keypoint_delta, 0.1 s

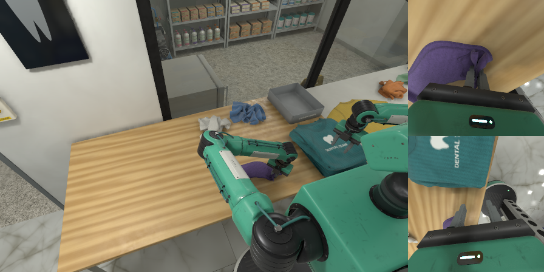R 602 769 616, 0 100 -1, 62 0 -79, 48. L 344 973 596, -6 100 5, 80 7 -59, 8. Base. Camera 990, -2 74 67, 100 2 0

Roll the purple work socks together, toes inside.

R500500500 L497502502495499505507500495 B500500500
